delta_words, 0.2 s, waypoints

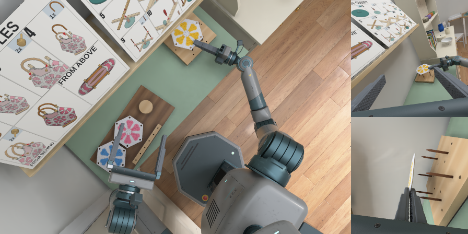R 92 1091 417, -91 0 41, 0 100 0, 4. L -109 723 -17, 18 29 94, 92 27 -27, 128. Camera 1201, -1 100 5, 100 1 0

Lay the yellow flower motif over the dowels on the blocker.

R right 13 down 13 away 20 tipaway 0 close 4 L right 0 tipaway 0
